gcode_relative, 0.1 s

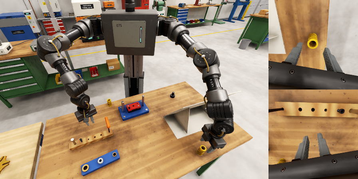R 551 -215 959, -1 0 -100, 67 -75 -1, 22. L 631 471 951, 0 0 -100, 98 21 0, 55. Base. Camera 987 121 1624, -76 -8 -64, -10 100 -1

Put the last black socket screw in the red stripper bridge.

T1 G91 G1 X20.9 Y-9.7 Z-6.0 A0.4 B0.0 C9.9 S22.5
